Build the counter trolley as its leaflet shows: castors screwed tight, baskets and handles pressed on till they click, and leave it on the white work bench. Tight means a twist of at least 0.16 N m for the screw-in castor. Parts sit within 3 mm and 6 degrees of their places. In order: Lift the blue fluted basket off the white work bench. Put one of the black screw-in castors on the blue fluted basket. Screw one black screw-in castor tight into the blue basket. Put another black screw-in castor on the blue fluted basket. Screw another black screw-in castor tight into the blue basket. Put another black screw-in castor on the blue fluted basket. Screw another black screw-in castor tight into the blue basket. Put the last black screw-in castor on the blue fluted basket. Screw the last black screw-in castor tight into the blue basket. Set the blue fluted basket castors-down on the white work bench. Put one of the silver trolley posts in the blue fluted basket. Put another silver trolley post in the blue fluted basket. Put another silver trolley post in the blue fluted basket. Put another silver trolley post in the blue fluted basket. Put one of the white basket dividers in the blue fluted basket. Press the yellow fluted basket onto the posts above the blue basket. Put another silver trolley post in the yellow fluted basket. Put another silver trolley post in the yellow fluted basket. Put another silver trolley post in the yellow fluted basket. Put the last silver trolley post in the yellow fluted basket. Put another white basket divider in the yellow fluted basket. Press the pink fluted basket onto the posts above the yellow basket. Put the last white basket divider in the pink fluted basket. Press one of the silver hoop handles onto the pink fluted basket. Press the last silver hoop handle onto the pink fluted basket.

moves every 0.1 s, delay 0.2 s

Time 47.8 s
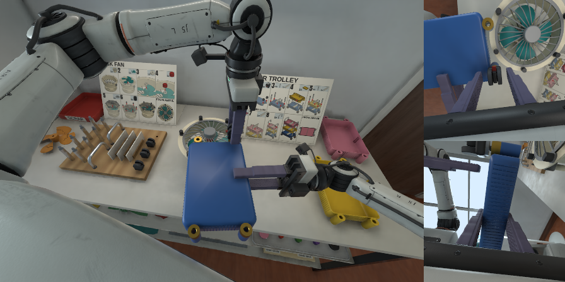C548 R512591301400501498501600499044e613568240 L514582331501600499486501599052e439525327 E523548

R493499501501506501500 L500500500500444501500
R493499501500506501500 L500500500500444501500
R494500501500507501500 L500500500500444500500
R493499501500507500500 L500499500500444500500
R493499502500506500500 L499500500499444500500
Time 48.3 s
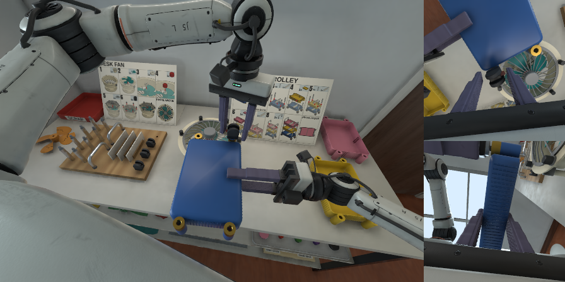C548 R508591302401500511500600500044e615570234 L514582331500600499406501535052e439522326 E523548

R493499502500506501500 L499500500499444500500e499492498
R493499502501507501500 L499500500500444501500
R493499501501507501500 L500499499500444501500
R494499502500506501500 L500500499500448501500
R497499501500503501500 L500500500500468500500
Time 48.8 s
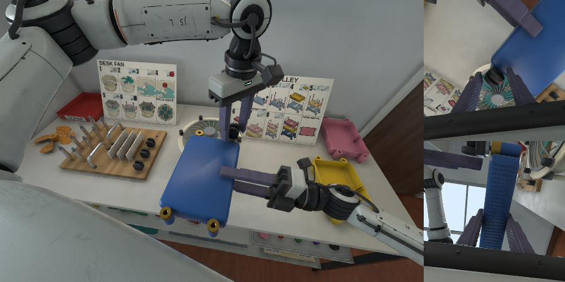C548 R504591303403501525501600500044e616572230 L514581331501600499425500434052e439518326 E523548

L500500500500489500500
R500499500
hold
L500500500500500500464
hold
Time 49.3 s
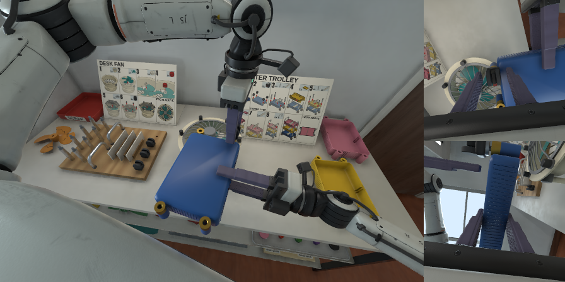C548 R502591304405501530500600500044e616574229 L514581331501600499466500406052e439517325 E523548

hold
hold
hold
hold
L500500499500504500500
R503499499500497500500 L500500499500524500500
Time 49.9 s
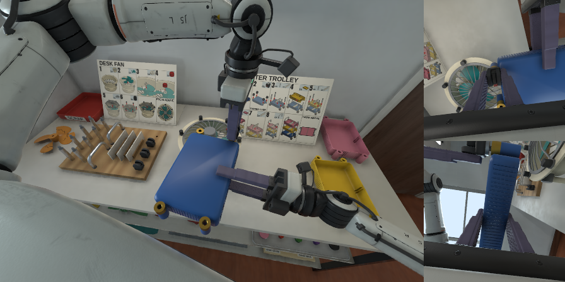C548 R502591303405501530500600500044e616574229 L514581331501600499466500406027e439517325 E523548

R506499498500494500500 L500500499499546499500
R507499498500493501500 L501500500500555500500
R506500498501493501500 L501500500500556500500
R506499498501493501500 L501500500500556500500
R506499498500493500500 L500500499499556499500
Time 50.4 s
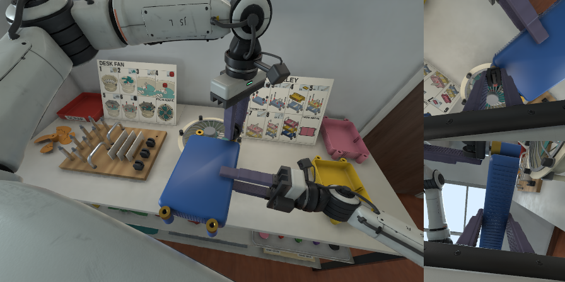C548 R504591303403501523500600499044e616572230 L514581331501600499420500440027e439519326 E523548

R506499498500493500500 L500500499499556499500e500504501
R507500498500493500500 L501500500500556500500
R507500498500493500500 L501500499500556500500
R506500499500493500500 L500500499500556500500
R506499499500493500500 L500500500500556500500
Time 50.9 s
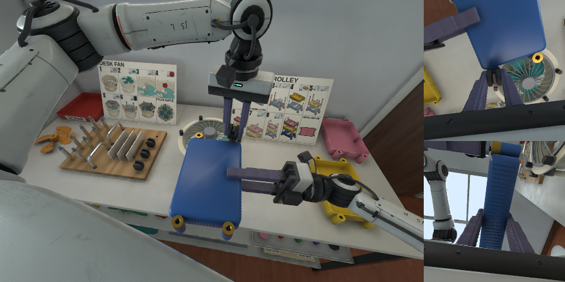C548 R508591302401500510500600500044e615570234 L514582331501600499409501541027e439522326 E523548

R506499499500493500500 L500500499500556500500
R506500499500492500500 L500500499500556500500
R506500500500492500500 L500500499500556500500
R506499500500493500500e495494514 L500500499500556500500e501501500
R506499500499493500500 L501500499500556500500
